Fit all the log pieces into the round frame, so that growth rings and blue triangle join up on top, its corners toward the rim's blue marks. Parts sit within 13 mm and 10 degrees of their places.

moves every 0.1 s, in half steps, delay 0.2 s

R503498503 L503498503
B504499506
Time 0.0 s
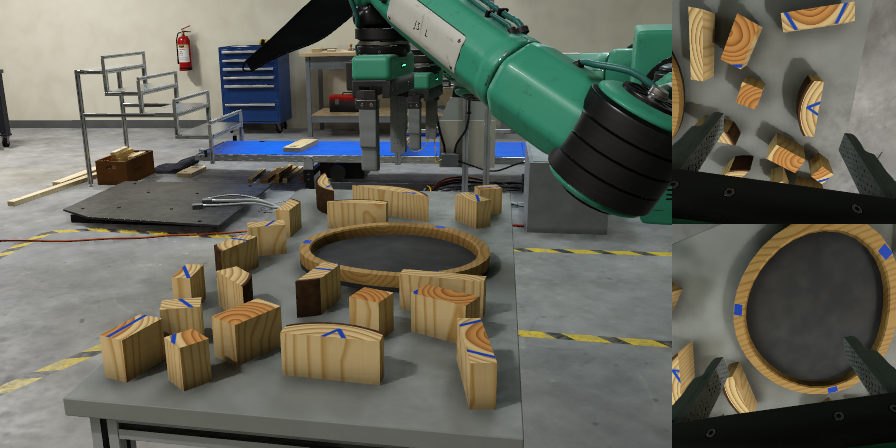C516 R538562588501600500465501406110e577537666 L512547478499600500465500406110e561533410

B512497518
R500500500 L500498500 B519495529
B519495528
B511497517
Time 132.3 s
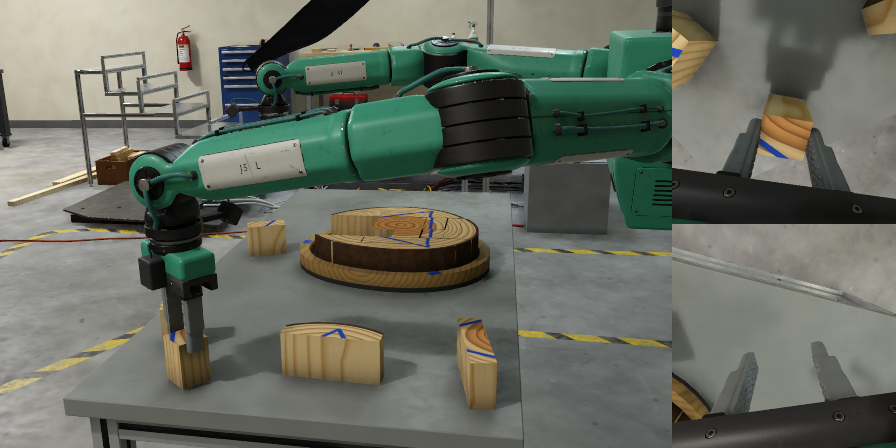C516 R463589647500600500479500598051e557530652 L447601464500600500563500422041e535530434

L533408551495484496500e501460508
L551432580494482495500e497462513
L562462600495482493500e490474518
L567486607495482493500e487482523
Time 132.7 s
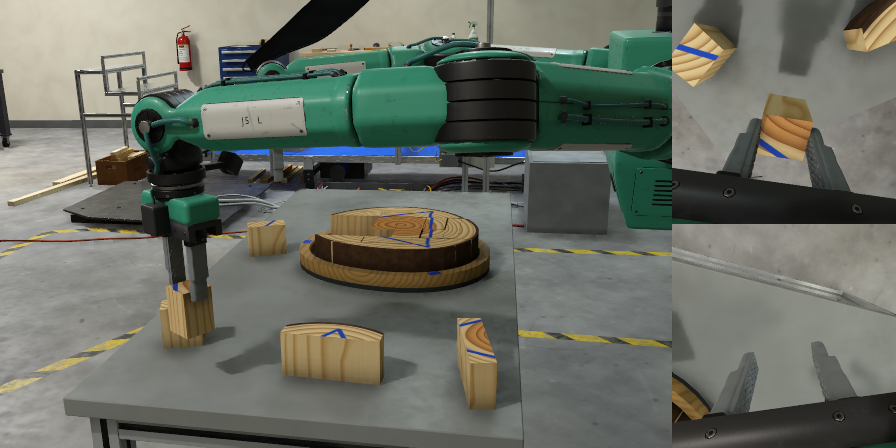C516 R463589647500600500479500598051e557530652 L450584469501600498568498427041e536523434

L568498610495482493500
L568498610495480493500
L571498612496480492500
L571498612496482492500e472486547
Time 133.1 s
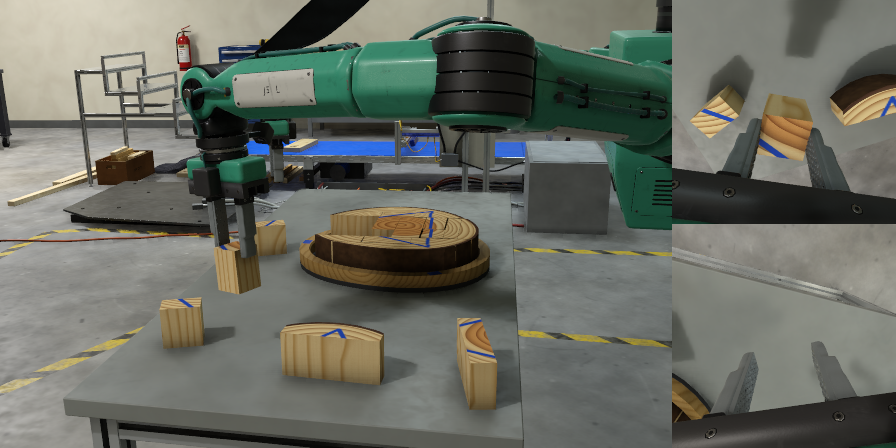C516 R463589647500600500479500598051e557530652 L463580490505600494577492436041e535518437

L569498611496482492500e470482556
L568496613496480492500e469484560
L569498611496480492500e469490563
L569498611496482492500e470488568
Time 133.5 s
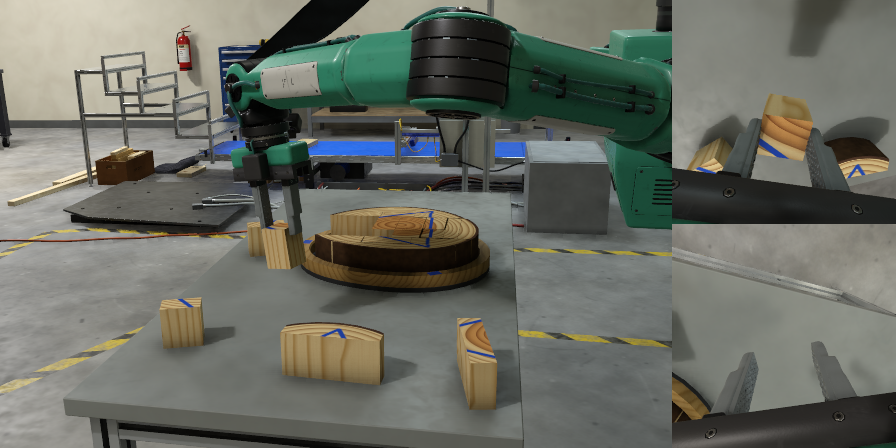C516 R463589647500600500479500598051e557529652 L477580513511599492584487448041e530515445

L569498611498482493500
L568496610498482493500
L568496610498480493500
L568496610498480493500e476494583
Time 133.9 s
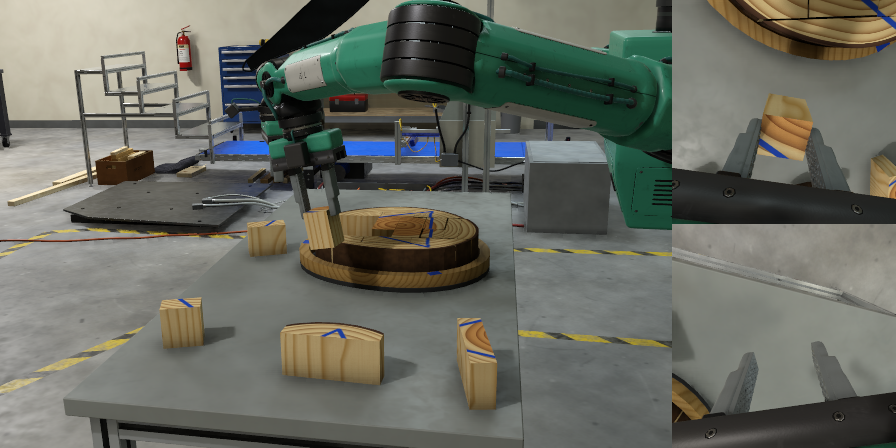C516 R463589647500600500479500598051e557530652 L491580536517598492590481460041e525513458

L563498603498482493500e480496582
L554498588499486494500e484498573
L542498568499488494500e490500556
L532496547501492496500
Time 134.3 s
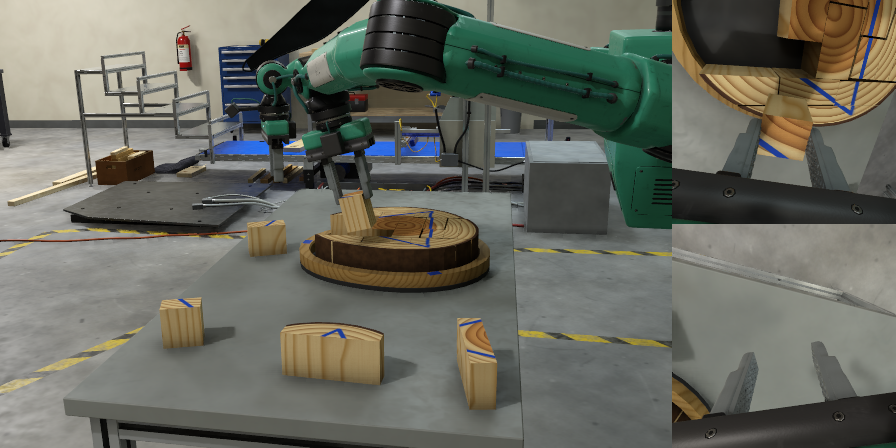C516 R463589647500600500479500598051e557529652 L505579558523597492593475473041e520511475

L517498524501496498500
hold
L503498500
hold
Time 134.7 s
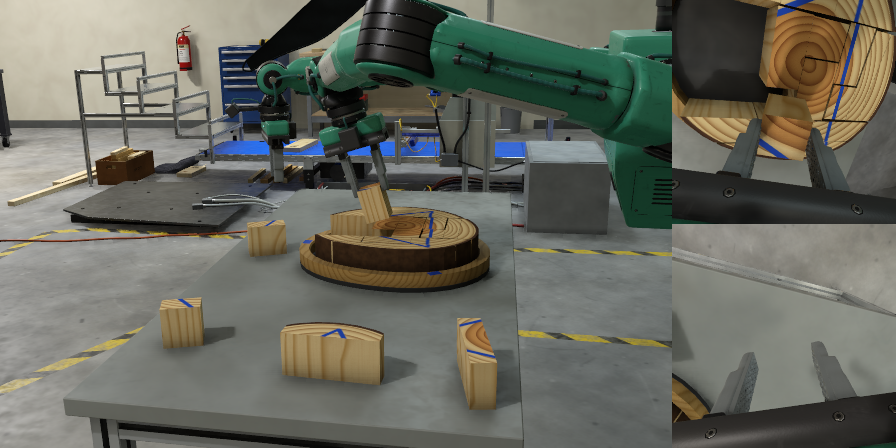C516 R463589647500600500479500598051e557529652 L512579569527596494594473479041e519510483

L501502498
L501512496
L502524494500498500500
L504544495
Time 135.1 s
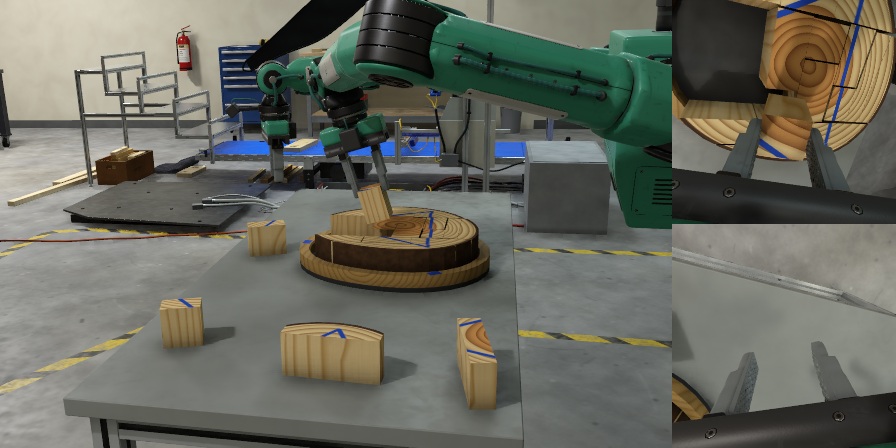C516 R463589647500600500479500598051e557529652 L512580569526596494594473479041e519511483

L501558498
L503562500
L502554501502500501500
L503540500e495520509
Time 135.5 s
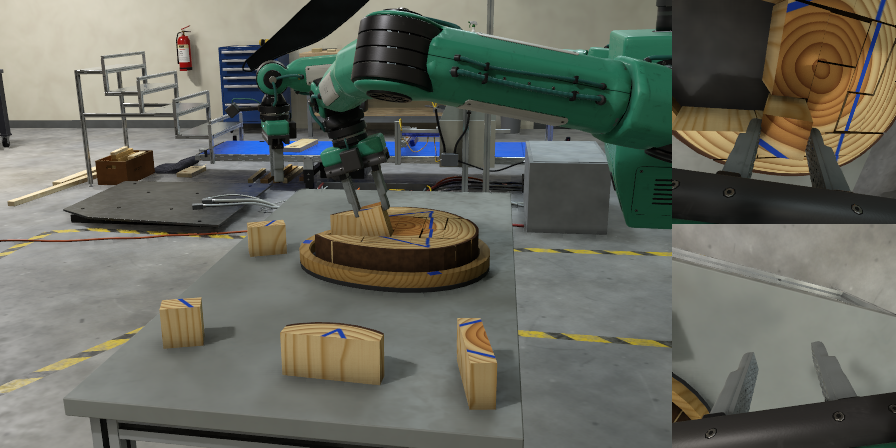C516 R463589647500600500479500598051e557529652 L512590568527596494594473480041e518515483

L501528498e496514507
L503516500e497510510
L503510500
L501506498
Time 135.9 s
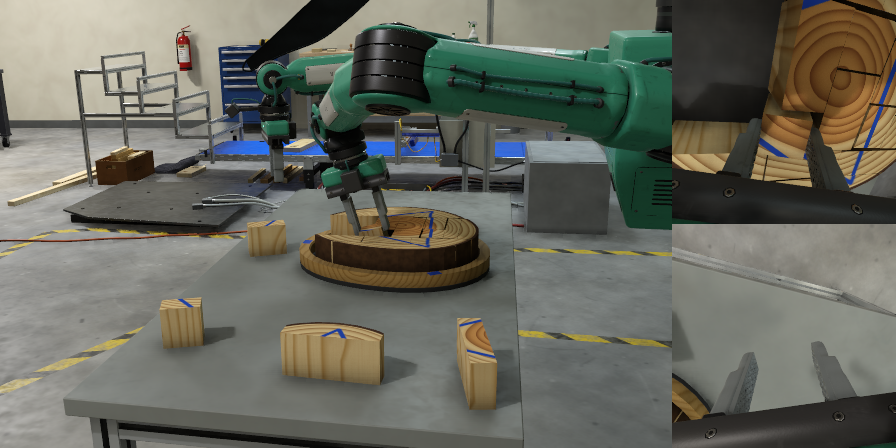C516 R463589647500600500479500598051e557529652 L512598568526596495594473480041e517519484

L501506498
L500504500
hold
hold
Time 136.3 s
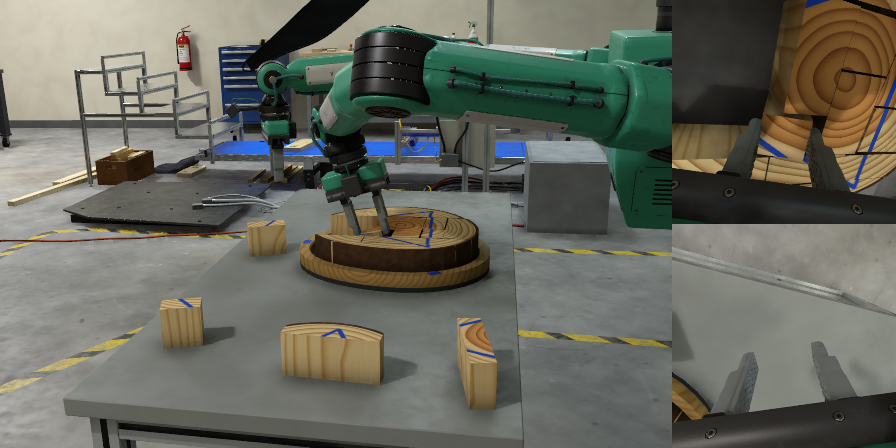C516 R463589647500600500479500598051e557529652 L512599568526596495594473480041e517520484

L500498500
hold
hold
L503498500
L503500500500500500514
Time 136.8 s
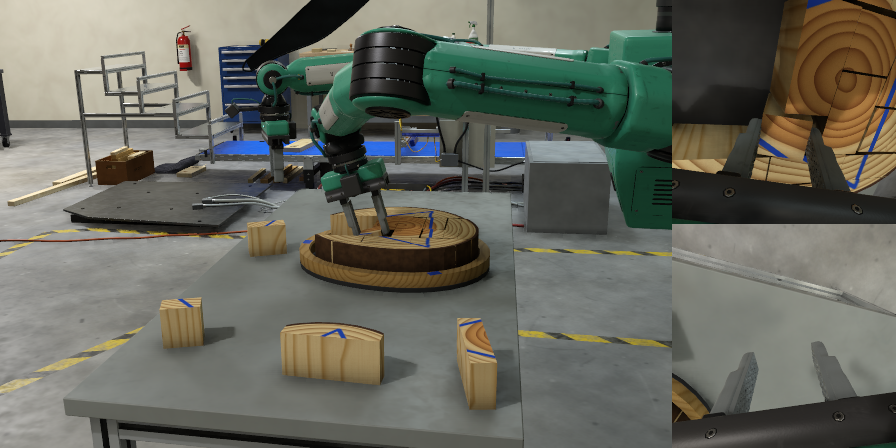C516 R463590647500600500479500598051e557530652 L511599568527596495594473480041e517520484

hold
hold
hold
L503496500
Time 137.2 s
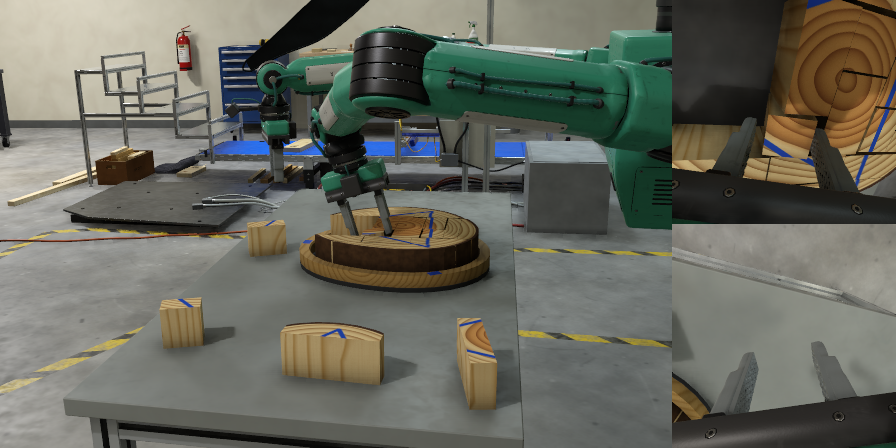C516 R463589647500600500479500598051e557529652 L512600568527596495594473480055e517521484

L503480500
L504462495
L510448472500498503500
L518444440501496506500
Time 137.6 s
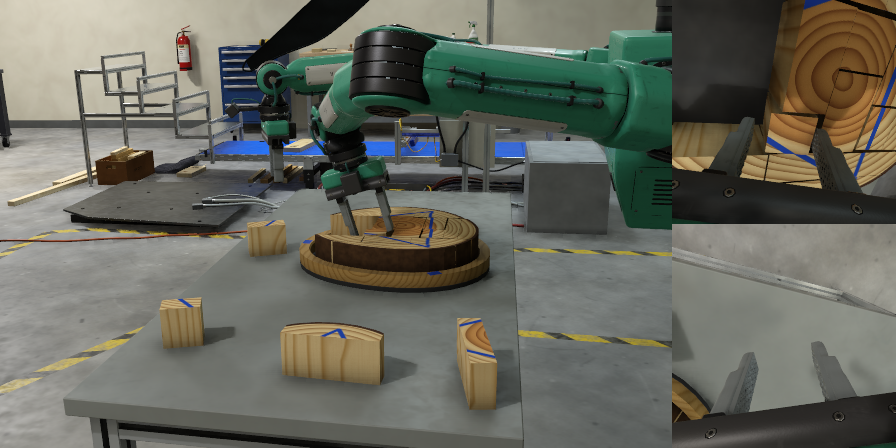C516 R463589647500600500479500598051e557529652 L512597568527596495594473480055e517520484

L526456405501496508500
L533480385501496508500e537484383
L536496374501494508500e546492377
L536498374501494508500e556500375
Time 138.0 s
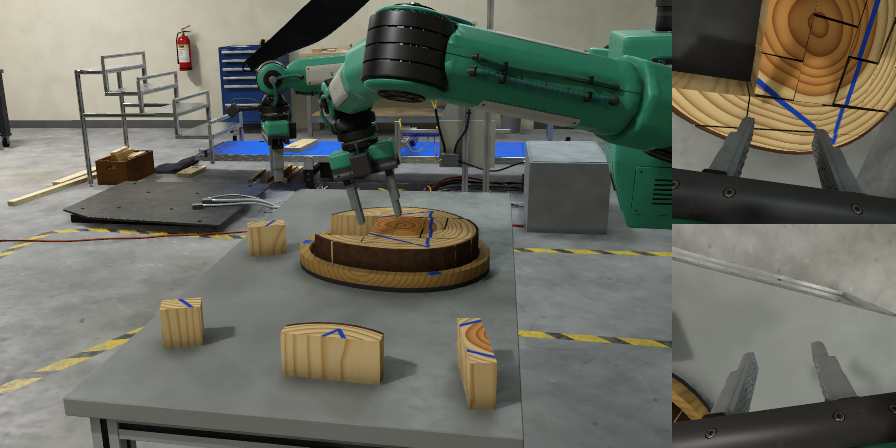C516 R463589647500600500479500598051e557529652 L515588554522597496596478482055e520514470

L537498373501494508500e566510376
L537500373501494508500e576518376
L537500373499494507500e585524381
L536500371499494507500
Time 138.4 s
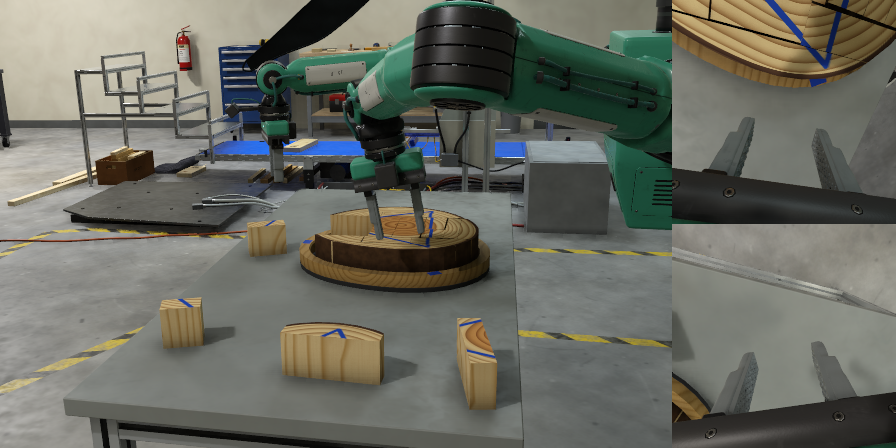C516 R463589647500600500479500598051e557530652 L522588528516599499598484486055e532513443

L537498373498494509500
L537500373498494509500
L537498373500496510500
L536498374500496510500
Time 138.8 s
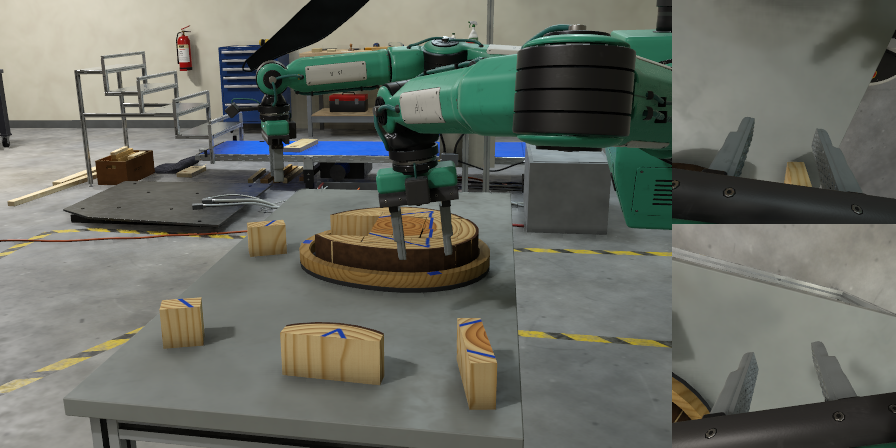C516 R463589647500600500479500598051e557530652 L529588501509600500599491490055e553521418

L534498383499494507500
L529500395498494506500
L524500417498496506500
L518500437e567546491
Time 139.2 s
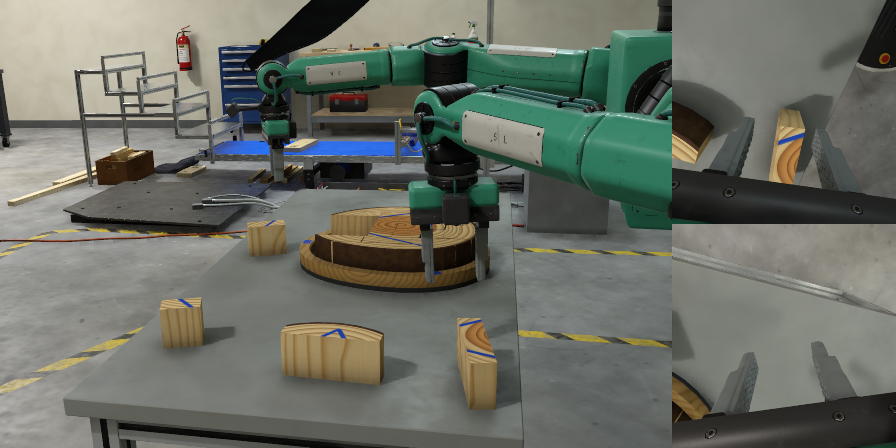C516 R463589647500600500479500598051e557530651 L535588476503600501600497494055e583538400

L511498465e535528495
L505498488497500500500
hold
L502498501
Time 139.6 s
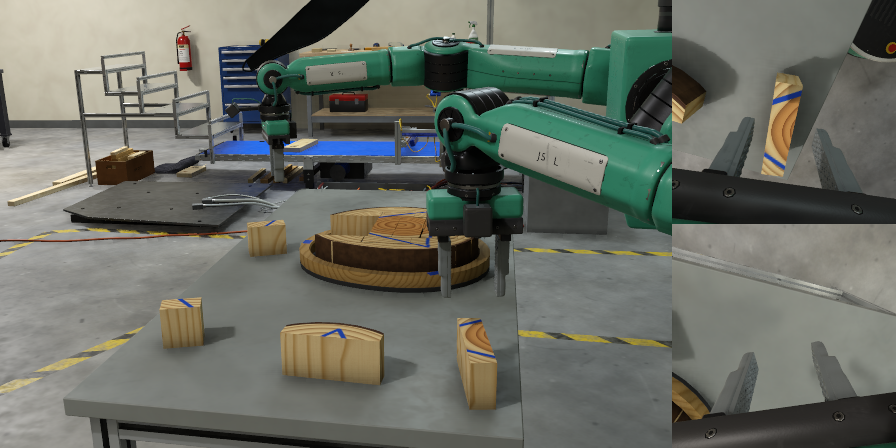C516 R463589647500600500479500598051e557530651 L538588465500600501600500496055e599549396

L501500498500500500495
L501512486
L502528476
L503542471500500503500
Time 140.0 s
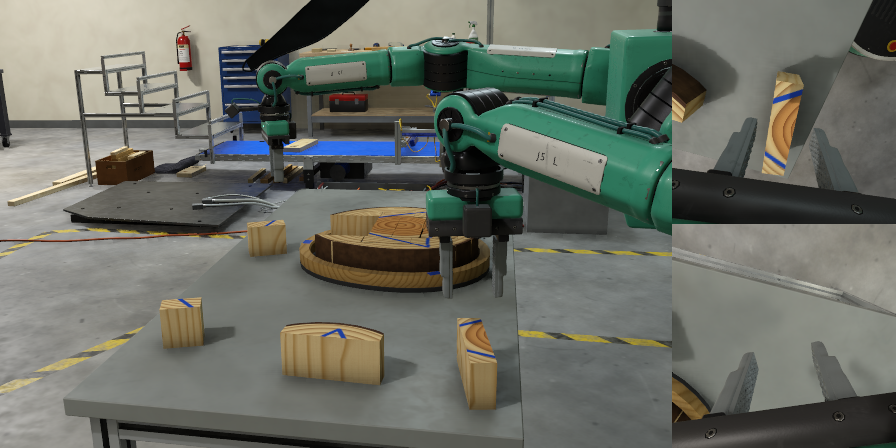C516 R463589647500600500479500598051e557530651 L538589464500600500600500496050e599549396

L502546473500500503500
L502542478e520512501
L502534488e510508500
L501524496
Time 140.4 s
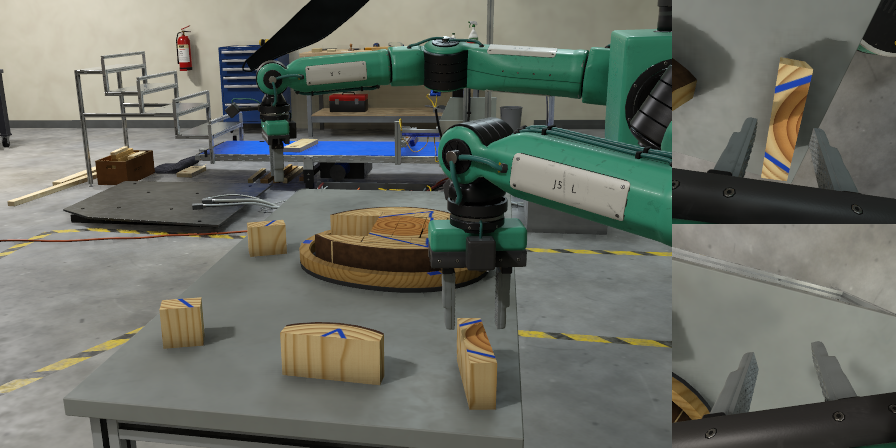C516 R463589647500600500479500598051e557530651 L538598458500600500600500496050e606552396

L503516500
hold
hold
L502498501
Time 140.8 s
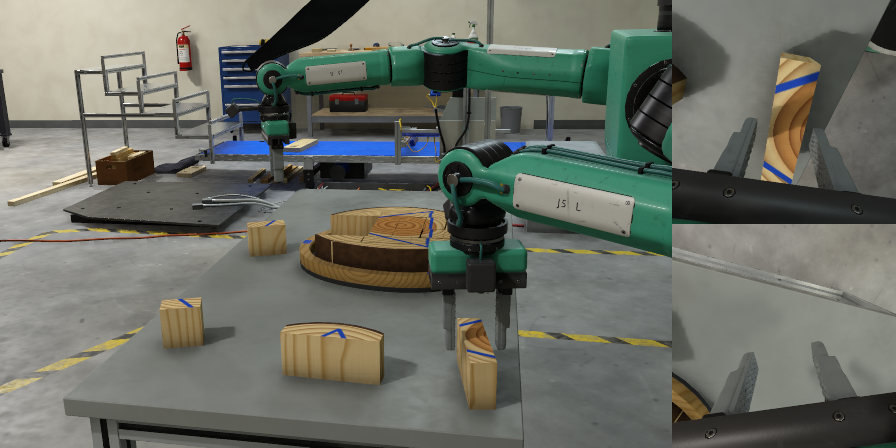C516 R463589647500600500479500598051e557530651 L538603457500600500600500496050e608553396

hold
L502498501500500500460
L502496501500500500460
L502496501500500500460
L502498501500500500490
